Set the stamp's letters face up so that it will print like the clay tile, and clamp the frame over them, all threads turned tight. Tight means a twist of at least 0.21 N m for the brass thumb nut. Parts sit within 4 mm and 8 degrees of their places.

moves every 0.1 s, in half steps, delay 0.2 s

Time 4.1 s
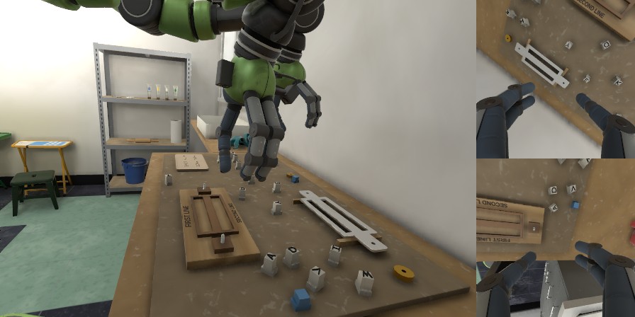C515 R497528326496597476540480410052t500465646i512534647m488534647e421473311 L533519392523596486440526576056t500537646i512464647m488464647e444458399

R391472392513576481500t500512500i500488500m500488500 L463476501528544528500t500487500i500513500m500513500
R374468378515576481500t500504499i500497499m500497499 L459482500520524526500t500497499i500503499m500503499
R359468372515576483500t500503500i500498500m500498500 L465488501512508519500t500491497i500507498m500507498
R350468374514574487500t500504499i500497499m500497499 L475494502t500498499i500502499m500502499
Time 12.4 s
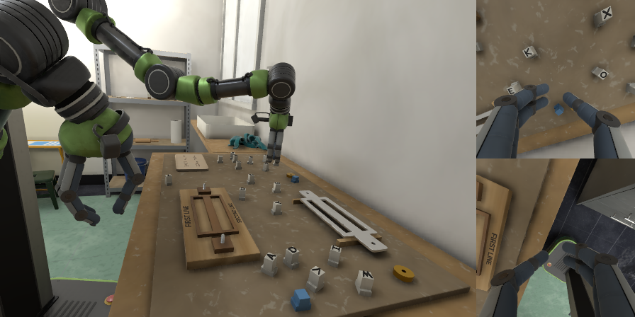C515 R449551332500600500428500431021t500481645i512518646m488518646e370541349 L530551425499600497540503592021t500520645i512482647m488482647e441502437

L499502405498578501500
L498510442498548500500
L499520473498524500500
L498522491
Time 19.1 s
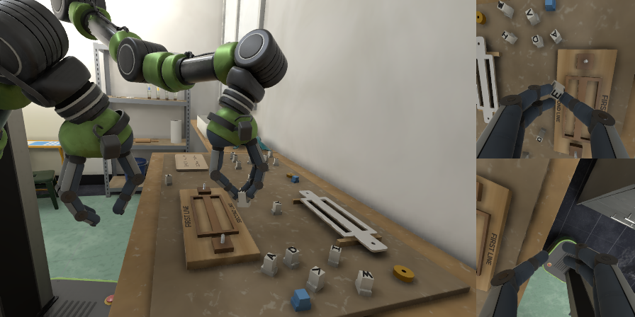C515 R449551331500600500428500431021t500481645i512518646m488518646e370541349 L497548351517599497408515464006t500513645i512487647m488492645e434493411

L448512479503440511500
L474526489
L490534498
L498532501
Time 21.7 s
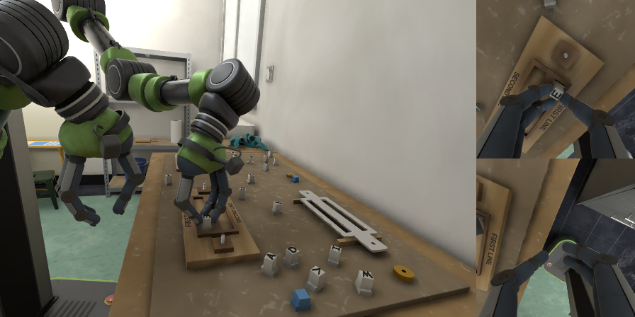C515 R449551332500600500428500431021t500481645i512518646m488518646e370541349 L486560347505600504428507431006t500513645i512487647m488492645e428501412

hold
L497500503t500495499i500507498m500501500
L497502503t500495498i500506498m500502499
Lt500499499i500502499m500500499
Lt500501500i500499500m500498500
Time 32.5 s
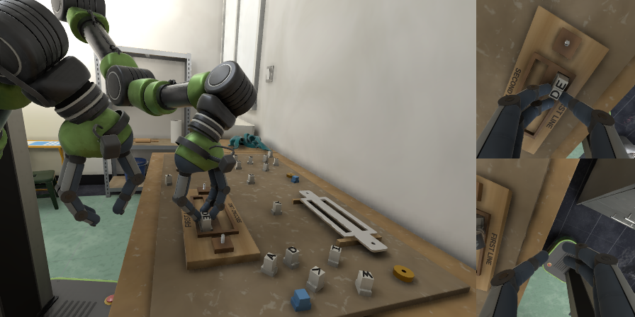C515 R449551332500600500428500431021t500481645i512518646m488518646e370541349 L484560351507600503422507437010t500514646i512485647m488489646e426505415

Lt500502500m500498501
Lm500498501
Lm500498501
Lm500498500
Lm500498500
hold
Li500501499
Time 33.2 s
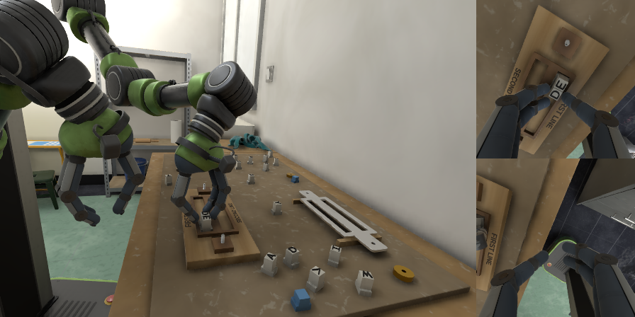C515 R449551332500600500428500431021t500481645i512518646m488518646e370541349 L484560351507600503422507437017t500518645i512483647m488484646e426505415

hold
L498490501
L497474503
L509452506497504497500t500502500i500498500m500498500
L526432513492512492500
L560432525488526483500
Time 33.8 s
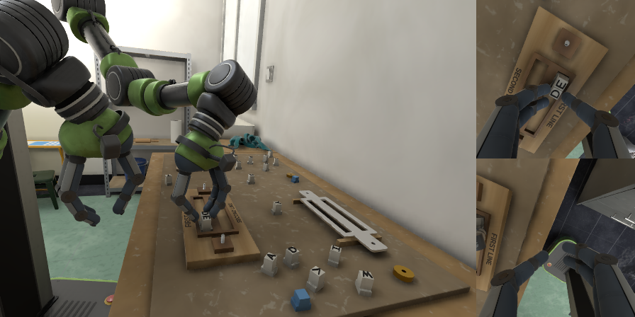C515 R449551332500600500428500431021t500481645i512518646m488518646e370541349 L484558351507600503422507437017t500518645i512484646m488483646e426505415

L596452538483542471500
L623476553485556459500
L634492567492566449500
L633496579506576444500
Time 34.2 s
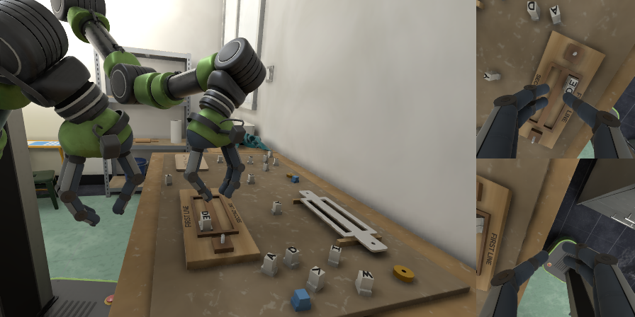C515 R449551332500600500428500431021t500481645i512518646m488518646e370541349 L496549355518598493414512450021t500520645i512482646m488482646e431502418

L626498591519586439500
L612498604534596440500
L596498617547604446500
L577496631560606457500
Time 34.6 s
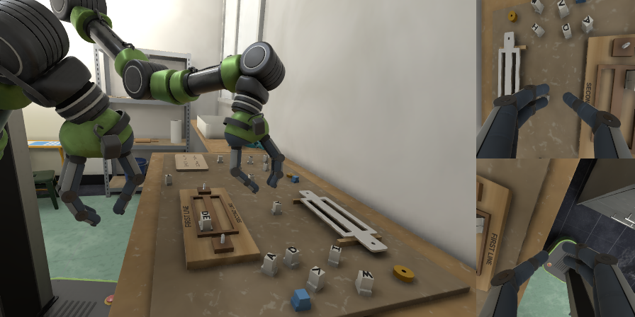C515 R449551332500600500428500431021t500481645i512518646m488518646e370541349 L519548368543589483410542491021t500520645i512482646m488481646e436500423

L555494642570606468500
L532492650575602482500
L511490655578594495500
L489490658574582508500
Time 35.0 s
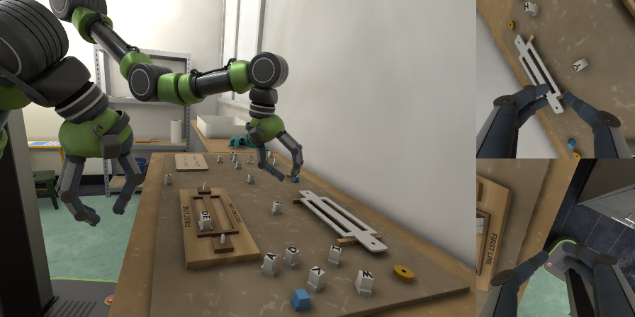C515 R449551332500600500428500431021t500481645i512518646m488518646e370541349 L532548389552583481436553556021t500520645i512482646m488481646e436504428

L473492658568572517500
L457494656558562525500
L443500653548554531500
L434504648535548534500
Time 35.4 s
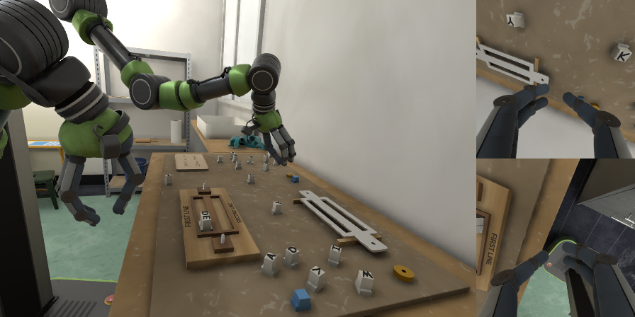C515 R449551332500600500428500431021t500481645i512518646m488518646e370541349 L530546415542591493472520594021t500520645i512482646m488481646e433511435

L431508645524548537500
L451510645515560529500
L490506648511578515500
L522504652508594500500
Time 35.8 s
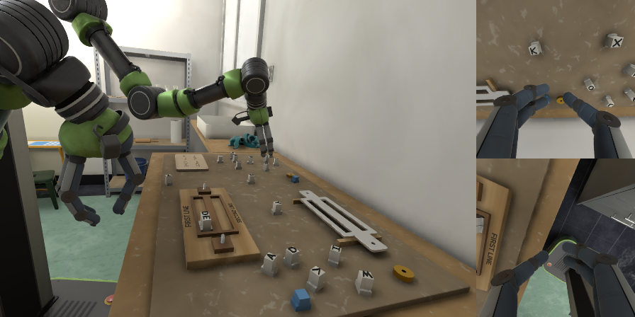C515 R449551332500600500428500431021t500481645i512518646m488518646e370541349 L520547440523597501500499600021t500520645i512482646m488481646e427519445

L541500657504604493500
L547500656501606488500
L550498653499606487500
L545508635499592487500
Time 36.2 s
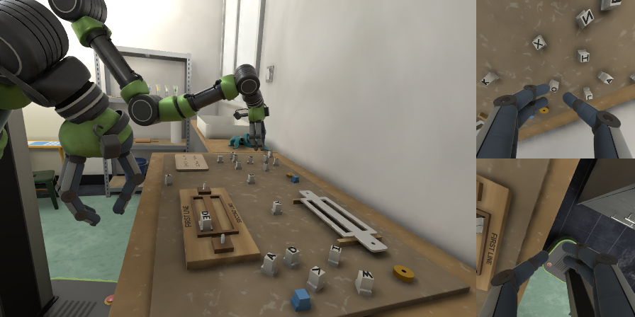C515 R449551332500600500428500431021t500481645i512518646m488518646e370541349 L523549464519598493551496586021t500520645i512482646m488481646e422524459

L535522606499572489500
L522532569498546491500
L510534533500526494500
L503530513
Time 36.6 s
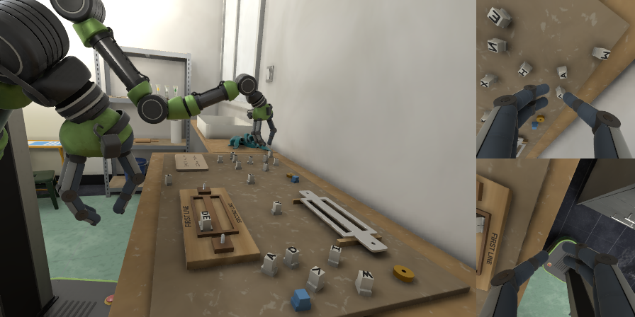C515 R449551332500600500428500431021t500481645i512518646m488518646e370541349 L530551485518597483586494551021t500520645i512482646m488481646e424522471

L500524502
L498516500
L498510500
L498506500
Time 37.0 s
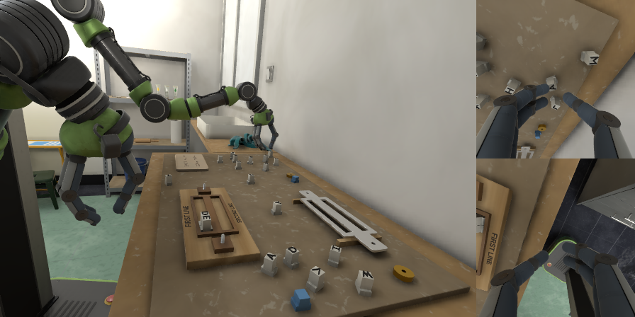C515 R449551332500600500428500431021t500481645i512518646m488518646e370541349 L531556488518597481589492544021t500520645i512482646m488481646e423523472

hold
hold
hold
hold
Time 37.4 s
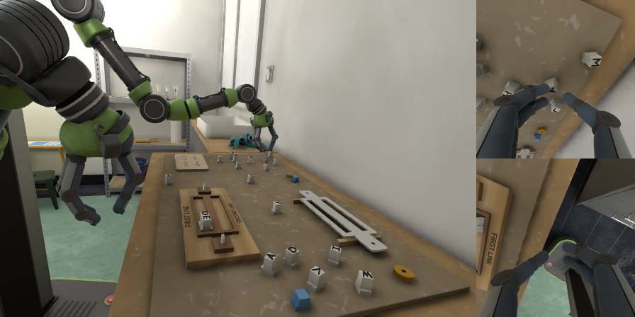C515 R449551332500600500428500431021t500481645i512518646m488518646e370541349 L531557488518597481589492545021t500520645i512482646m488481646e422523472

hold
L499498498
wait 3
L497500497
L495504495498502501500
L494512492
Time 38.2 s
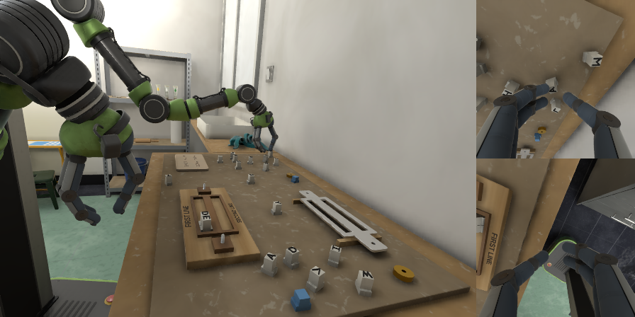C515 R449551332500600500428500431021t500481645i512518646m488518646e370541349 L531557488518597481589492545021t500520645i512482646m488481646e422523472

L495518495
L495524495
L497528497
L499526498
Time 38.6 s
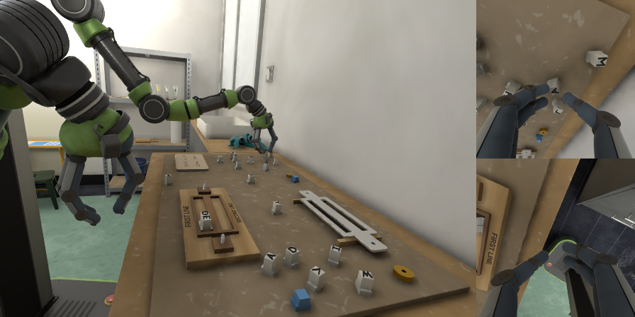C515 R449551332500600500428500431021t500481645i512518646m488518646e370541349 L531560487517597480590493544021t500520645i512482646m488481646e422523472

L498520500
L498512500
hold
hold
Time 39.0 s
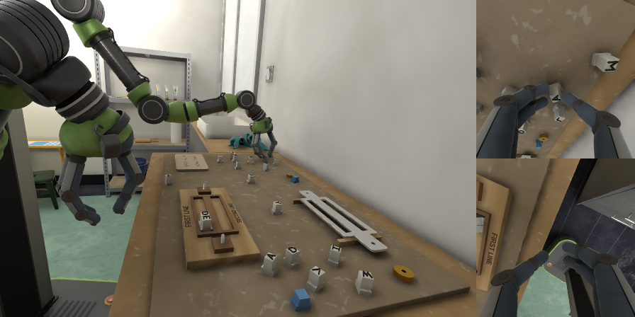C515 R449551332500600500428500431021t500481645i512518646m488518646e370541349 L531564487517596480590493544021t500520645i512482646m488481646e421524472

Lt500496500i500503500m500504500
Li500504500
Lt500496500m500504500
Lt500496500i500504500m500504500
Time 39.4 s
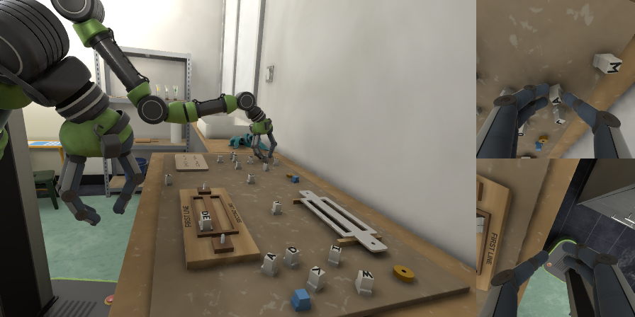C515 R449551332500600500428500431021t500481645i512518646m488518646e370541349 L530564487517596480590493544017t500518645i512483646m488483646e421524472

Lt500496500i500504500m500504500
Lt500498499i500502499m500502499
Lt500497498i500502499m500503498
Lm500503499
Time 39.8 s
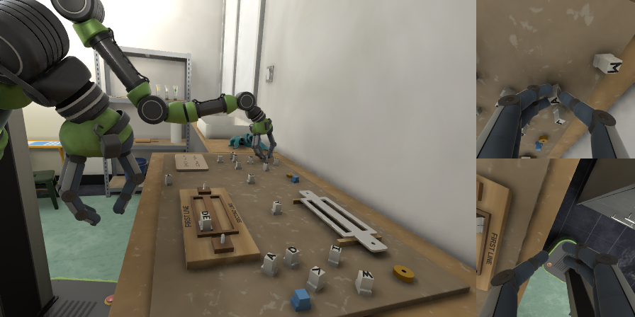C515 R449551332500600500428500431021t500481645i512518646m488518646e370541349 L530564487517596480590493544010t500514645i512488646m488486647e421524472

Lt500496499i500502500m500504499
hold
Lt500497500i500501500
Lm500505499
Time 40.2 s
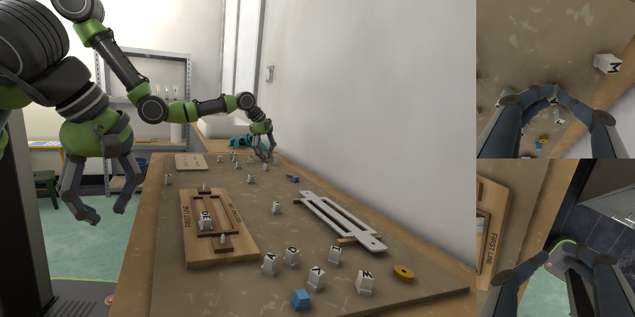C515 R449551332500600500428500431021t500481645i512518646m488518646e370541349 L530564487517596480590493544008t500513644i512489646m488486646e421524472

hold
L498488500
L498472500
L494446490500502500500
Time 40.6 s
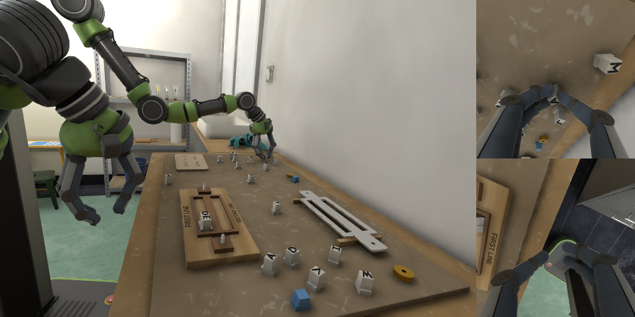C515 R449551332500600500428500431021t500481645i512518646m488518646e370541349 L530564487517596480590493544007t500513645i512490646m488487647e421524472

L490416475500504500500
L477410443500510500500
L465428402500514500500
L453460369500520502500
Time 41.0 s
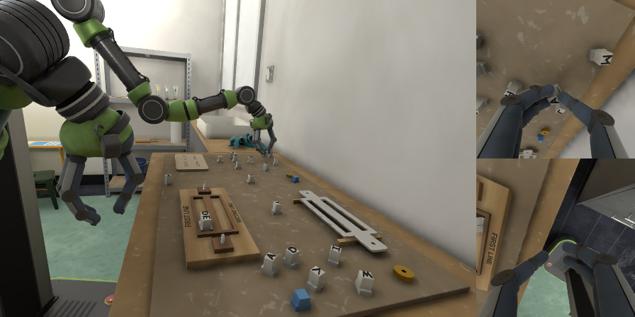C515 R449551332500600500428500431021t500481645i512518646m488518646e370541349 L530555484517596480590493543007t500513645i512490646m488487647e422524471

L445482350500522502500
L442492345500524502500
L442498343500524502500
L442500343499524504500
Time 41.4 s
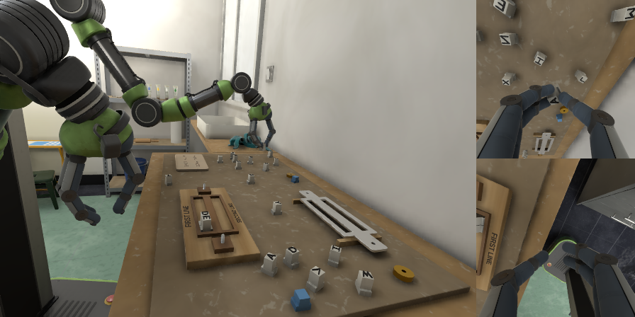C515 R449551332500600500428500431021t500481645i512518646m488518646e370541349 L522548463515597479594493533007t500513645i512490646m488487647e416528463

L442500343497524503500
L442500343497524503500
L440500343498524501500
L440498343500524502500
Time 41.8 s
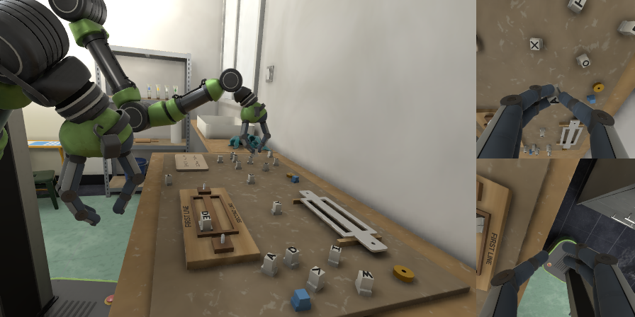C515 R449551332500600500428500431021t500481645i512518646m488518646e370541349 L513548437510597477598494519007t500513645i512490646m488487647e411530454

L442498343500524502500
L442500343500524502500
L442500343500524502500
L442500343500524502500
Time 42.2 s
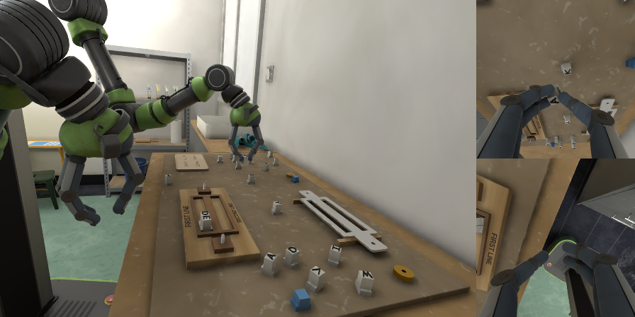C515 R449551332500600500428500431021t500481645i512518646m488518646e370541349 L504548411506597476600495506007t500513645i512490646m488487647e408531446

L442498343497524503500
L442498343498524501500
L442500345500524502500
L445502356500522502500
